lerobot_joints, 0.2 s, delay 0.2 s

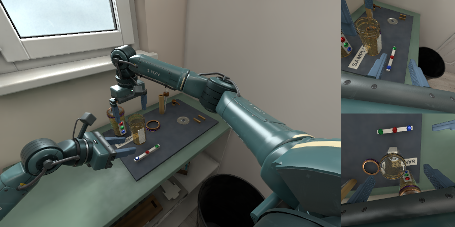R joints 84 24 -69 67 -102 102 -156, 579 -154 167, 2 4 -100, -29 96 3, 110. L joints 49 23 -56 107 -115 54 -12, 455 -89 139, 22 -82 -53, -97 -25 -2, 50. Torso joints 376. Base. Head -31 36. Camera 105 -45 500, 69 -42 -59, -51 -86 0
{"right_j1.pos": 83.7, "right_j2.pos": 23.8, "right_j3.pos": -69.4, "right_j4.pos": 66.9, "right_j5.pos": -101.8, "right_j6.pos": 101.8, "right_j7.pos": -156.2, "right_grip.pos": 100, "left_j1.pos": 48.9, "left_j2.pos": 22.6, "left_j3.pos": -56.4, "left_j4.pos": 106.7, "left_j5.pos": -114.6, "left_j6.pos": 54.3, "left_j7.pos": -11.7, "left_grip.pos": 46, "t1.pos": 376.1, "forward.pos": 0.0, "left.pos": 0.0, "turn_left.pos": 0.0, "pan.pos": -31.0, "tilt.pos": 35.9}

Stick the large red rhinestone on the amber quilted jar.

{"right_j1.pos": 84.3, "right_j2.pos": 22.2, "right_j3.pos": -72.4, "right_j4.pos": 64.2, "right_j5.pos": -101.7, "right_j6.pos": 101.3, "right_j7.pos": -161.4, "right_grip.pos": 100, "left_j1.pos": 48.7, "left_j2.pos": 14.2, "left_j3.pos": -61.2, "left_j4.pos": 90.8, "left_j5.pos": -112.0, "left_j6.pos": 50.7, "left_j7.pos": -22.7, "left_grip.pos": 46, "t1.pos": 377.5, "forward.pos": -0.1, "left.pos": -0.1, "turn_left.pos": 0.0, "pan.pos": -30.9, "tilt.pos": 35.9}
